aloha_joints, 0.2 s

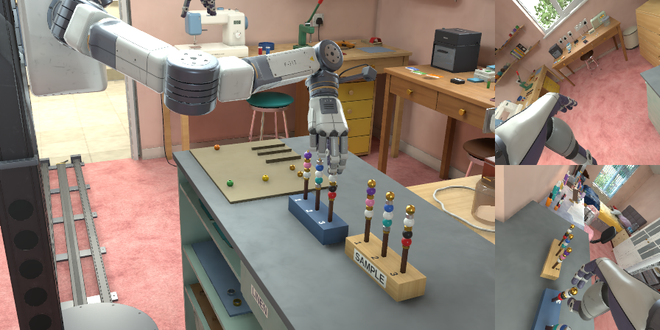R joints 62 62 -62 85 46 -112 121, 520 -533 173, 1 0 -100, -30 -95 0, 24, tips 15 27 124, 24 66 125, 6 67 125, -10 40 66, -22 39 59. L joints 79 74 -51 117 69 -96 52, 500 375 385, 0 0 -100, -96 -29 0, 96, tips 15 12 123, 21 -106 124, 4 -106 125, -13 -107 122, -28 -104 102. Torso joints 760. Base. Camera -22 -1452 591, 33 87 -37, 93 -36 0
[1.388, 1.283, -0.893, 2.042, 1.203, -1.679, 0.914, 1.00, 0.015, 0.012, 0.123, 0.021, -0.106, 0.124, 0.004, -0.106, 0.125, -0.013, -0.107, 0.122, -0.028, -0.104, 0.102, 1.078, 1.086, -1.087, 1.487, 0.798, -1.956, 2.109, 0.25, 0.015, 0.027, 0.124, 0.024, 0.066, 0.125, 0.006, 0.067, 0.125, -0.010, 0.040, 0.066, -0.022, 0.039, 0.059, 0.760, 0.000, 0.000, 0.000]

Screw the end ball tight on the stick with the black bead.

[1.388, 1.284, -0.893, 2.043, 1.204, -1.679, 0.914, 1.00, 0.015, 0.012, 0.123, 0.021, -0.106, 0.124, 0.004, -0.106, 0.125, -0.013, -0.107, 0.122, -0.028, -0.104, 0.102, 1.059, 1.147, -1.098, 1.577, 0.779, -1.855, 1.978, 0.24, 0.015, 0.029, 0.124, 0.024, 0.065, 0.125, 0.006, 0.066, 0.125, -0.010, 0.041, 0.065, -0.021, 0.039, 0.058, 0.760, 0.000, 0.000, 0.000]
